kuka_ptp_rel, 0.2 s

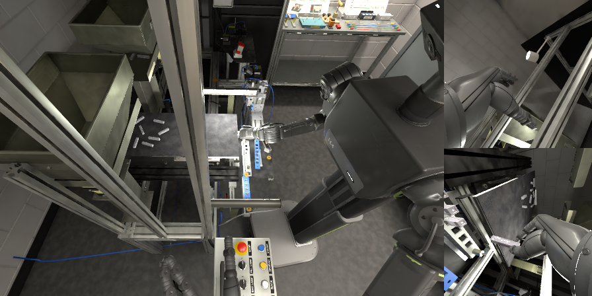R joints -35 14 0 128 -35 -68 11, 293 -365 977, -11 -65 -75, 99 -15 -2, 1, tips 13 29 104, 13 49 106, 6 38 53, -8 36 47, -18 35 43. L joints 30 35 0 109 103 -34 32, 548 194 1457, 15 -98 13, -88 -19 -43, 81, tips 13 10 103, 18 -89 104, 3 -89 105, -11 -90 102, -24 -88 86. Torso joints 937. Base. Camera 533 235 1793, -11 -55 -83, -99 17 2

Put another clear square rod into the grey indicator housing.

R: PTP_REL {A1 -0.65, A2 -2.20, A3 -2.71, A4 -3.64, A5 -10.46, A6 0.60, A7 3.32}
R: GRIP(0.0)
